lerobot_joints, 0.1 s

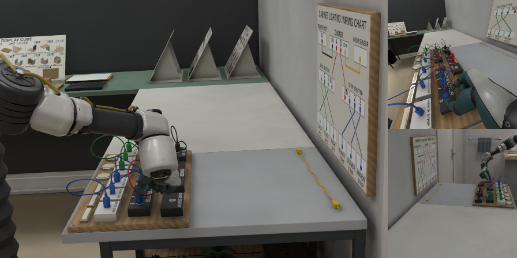R joints -17 62 87 122 -51 -32, 335 -391 894, -10 66 -75, 98 19 4, 12, tips 16 28 124, 15 66 125, 7 43 72, -10 40 63, -22 39 58. Torso joints 454. Base. Camera -439 -1380 1363, 67 70 -25, 71 -70 -6
{"j1.pos": -17.1, "j2.pos": 61.8, "j3.pos": 86.5, "j4.pos": 122.4, "j5.pos": -50.6, "j6.pos": -32.5, "grip.pos": 12, "thumb_x.pos": 15.6, "thumb_y.pos": 27.6, "thumb_z.pos": 124.1, "index_x.pos": 15.3, "index_y.pos": 66.5, "index_z.pos": 125.3, "middle_x.pos": 6.7, "middle_y.pos": 42.6, "middle_z.pos": 71.7, "ring_x.pos": -9.8, "ring_y.pos": 39.9, "ring_z.pos": 62.7, "little_x.pos": -21.6, "little_y.pos": 39.3, "little_z.pos": 57.9, "t1.pos": 454.5, "forward.pos": 0.0, "left.pos": 0.0, "turn_left.pos": 0.0}

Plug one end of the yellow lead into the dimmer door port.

{"j1.pos": -18.1, "j2.pos": 72.5, "j3.pos": 90.6, "j4.pos": 128.3, "j5.pos": -49.7, "j6.pos": -31.3, "grip.pos": 12, "thumb_x.pos": 16.0, "thumb_y.pos": 28.6, "thumb_z.pos": 124.0, "index_x.pos": 14.9, "index_y.pos": 66.4, "index_z.pos": 125.1, "middle_x.pos": 6.7, "middle_y.pos": 42.6, "middle_z.pos": 73.7, "ring_x.pos": -9.8, "ring_y.pos": 39.9, "ring_z.pos": 64.7, "little_x.pos": -21.5, "little_y.pos": 39.2, "little_z.pos": 59.3, "t1.pos": 454.6, "forward.pos": 0.2, "left.pos": 0.0, "turn_left.pos": 0.0}
